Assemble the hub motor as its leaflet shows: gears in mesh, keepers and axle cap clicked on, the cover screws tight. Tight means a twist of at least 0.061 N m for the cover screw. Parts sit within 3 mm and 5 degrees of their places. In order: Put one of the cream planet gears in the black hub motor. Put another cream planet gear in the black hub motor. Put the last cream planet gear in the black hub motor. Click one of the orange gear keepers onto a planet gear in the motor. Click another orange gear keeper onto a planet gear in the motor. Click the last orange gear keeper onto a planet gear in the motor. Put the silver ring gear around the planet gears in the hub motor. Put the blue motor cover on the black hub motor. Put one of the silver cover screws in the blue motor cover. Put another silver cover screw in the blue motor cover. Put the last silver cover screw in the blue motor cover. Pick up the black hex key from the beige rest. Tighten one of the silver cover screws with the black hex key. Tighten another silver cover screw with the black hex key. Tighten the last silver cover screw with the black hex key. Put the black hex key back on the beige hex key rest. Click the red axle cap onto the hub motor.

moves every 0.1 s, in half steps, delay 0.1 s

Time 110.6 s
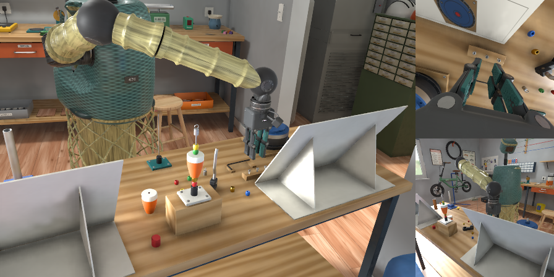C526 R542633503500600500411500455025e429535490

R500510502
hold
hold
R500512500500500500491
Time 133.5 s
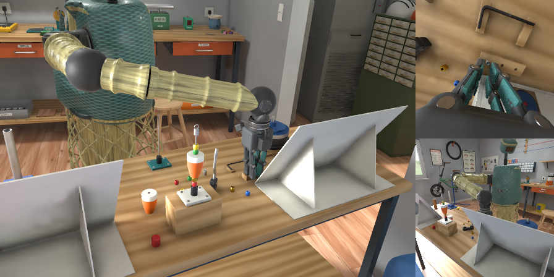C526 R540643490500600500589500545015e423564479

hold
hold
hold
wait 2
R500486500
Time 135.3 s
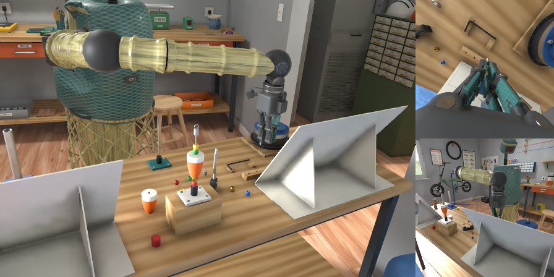C526 R551619505500600500574500568007e434553488

R562496597500450498500
R562496599500450498500
R562496599500450500500
R560496593500452500500
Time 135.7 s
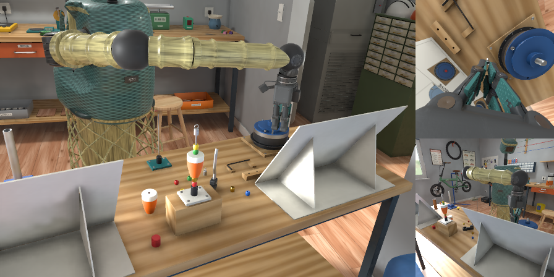C526 R565618526500600500542500591007e450554501

R555496588500456498500
R548496576500462498500
R539496563500468498500
R530500548500474498500
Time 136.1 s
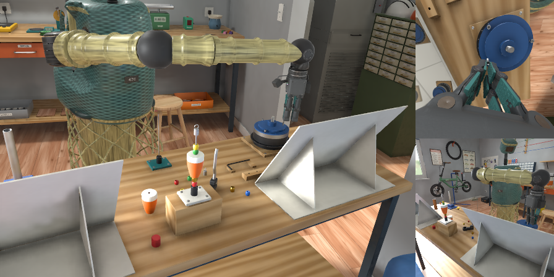C526 R579617547499600500505500600007e464557516

R523506534500482498500
R514512519500490500500
R505516508
hold
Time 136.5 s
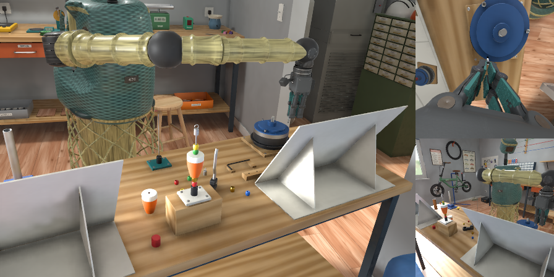C526 R585618555500600500490500600007e470558523

hold
hold
hold
hold
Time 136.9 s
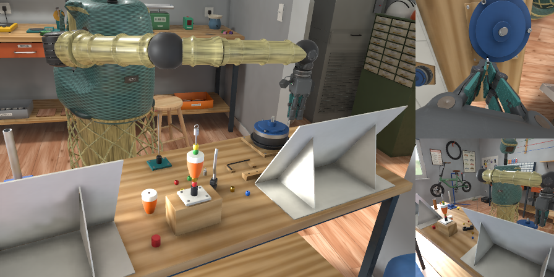C526 R585620556500600500490500599007e470559523

R500508500
R500516502
R500516502
R500510500
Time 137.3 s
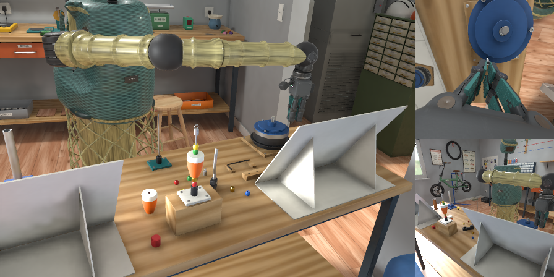C526 R585622556500600500490500599007e470560523

R500506500
R500506500
R500506500
R500504500
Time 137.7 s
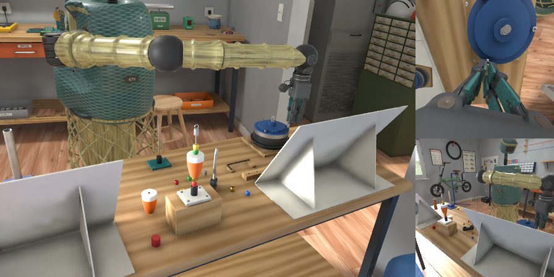C526 R585624556500600500490500599007e470561523

R500502500
hold
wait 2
R500508502
R500514502
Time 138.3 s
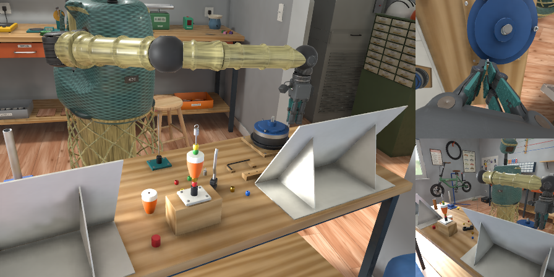C526 R585625556500600500490500599007e470561523

R500518500
R500516500
R500512500
R500508498500504498500
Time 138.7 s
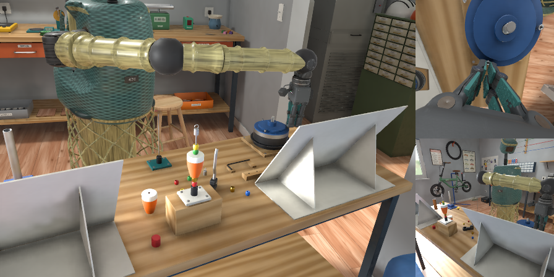C526 R585628556500600500490500599007e470563523

R500506498500516498500
R502506496500530500500
R502506494500544500500
R499506492500552498500
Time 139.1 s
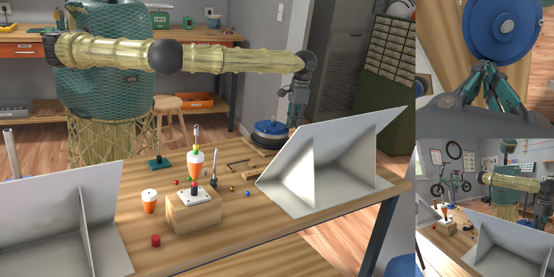C526 R585629555500600500498500600007e470563523

R499506492500548498500
R500506494500538500500
R500506496500526500500
R500506498500516498500
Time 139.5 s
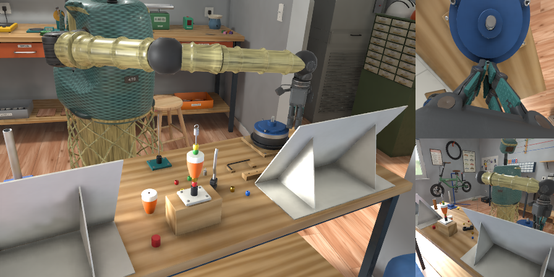C526 R585629553500600500535500594007e470563522

R500506500500508498500
hold
hold
R500504500500502500514
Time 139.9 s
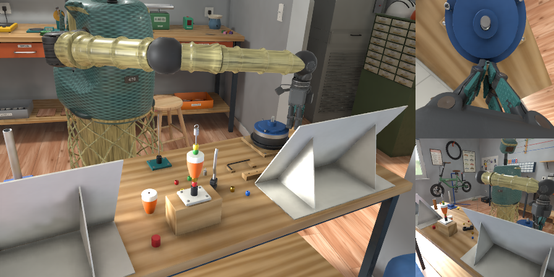C526 R585629553500600500542500591007e469562521

R500502500500502500506
hold
hold
hold
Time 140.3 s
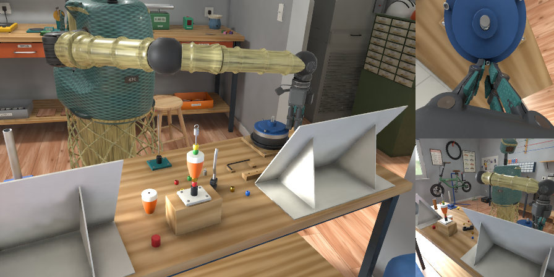C526 R585629553500600500543500590013e469562521

hold
hold
R500484500
R500468500
R498454500
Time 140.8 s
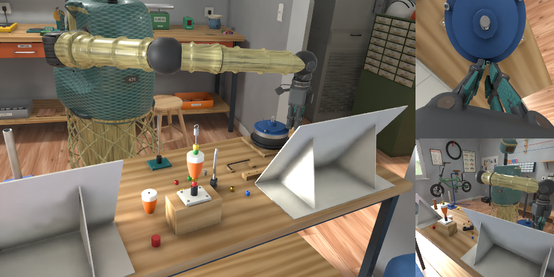C526 R585628553500600500543500590013e469562521

R496452498500502500500
R487468493502514504500
R477488486504526506503
R466500475505538510500
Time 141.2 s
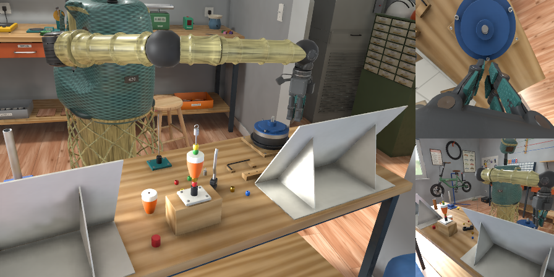C526 R583619552499600501547500588013e468557521

R455506468507548511504
R451508468511554511500
R451508466513554511500
R453508464513554509500
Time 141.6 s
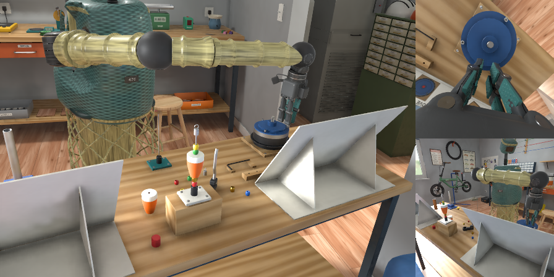C526 R576620547494600506571500571018e462557512

R453510466515554509504
R451508466517554507500
R451508466516556505500
R451508466516556503500
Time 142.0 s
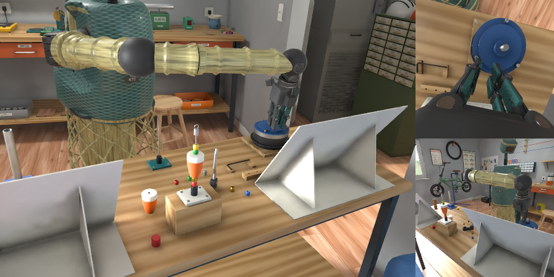C526 R563622539494598521595499531022e450560499

R453508466516554503504
R453508466516554501500
R453510466516554499500
R453508466516554497500
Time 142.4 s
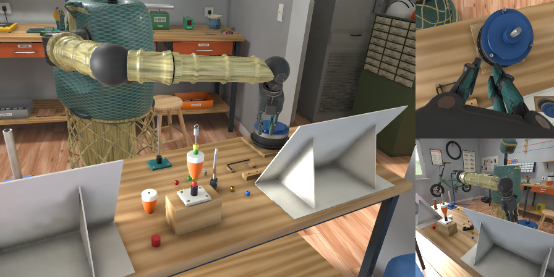C526 R553624531504594533599499489026e434562486

R453508466516554495504
R453508464516554495500
R453506464515554493500
R455506464513554491500
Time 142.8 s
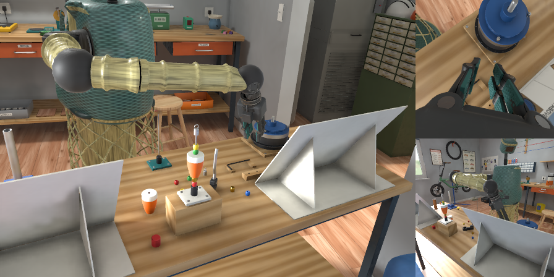C526 R543626525520591537588499453030e413564474

R455508466511552489503
R457508469509548489500
R464512473509542491500
R474526480505530494500
